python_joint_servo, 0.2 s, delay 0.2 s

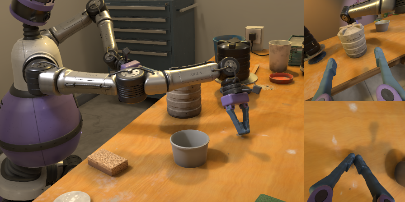R joints 88 38 -81 36 50 -91 -114, 645 -592 23, 1 -54 -84, -94 -30 18, 0. L joints 116 3 -121 110 -9 -38 -48, 455 -182 108, 49 -85 -21, -86 -50 0, 100. Torso joints 13. Camera 79 -1527 577, 25 89 -38, 95 -30 -6
right.servo_j([1.536, 0.655, -1.421, 0.620, 0.875, -1.582, -1.995])
right.gripper.move(0.000)
left.servo_j([2.030, 0.060, -2.112, 1.927, -0.163, -0.667, -0.846])
left.gripper.move(0.100)
torso.move(0.013)

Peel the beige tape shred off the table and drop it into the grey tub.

right.servo_j([1.621, 0.763, -1.394, 0.793, 0.870, -1.721, -2.001])
